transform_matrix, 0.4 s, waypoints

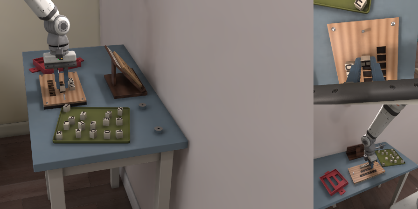R 463 136 908, 0 -11 -99, -100 -1 0, 19. Base. Camera 368 -1226 1596, 28 82 -49, 95 -30 5
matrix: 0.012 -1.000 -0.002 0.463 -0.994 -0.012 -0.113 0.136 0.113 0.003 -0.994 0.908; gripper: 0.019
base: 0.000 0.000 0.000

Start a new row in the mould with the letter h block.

matrix: 0.013 -1.000 -0.002 0.463 -0.994 -0.012 -0.112 0.136 0.112 0.003 -0.994 0.896; gripper: 0.009
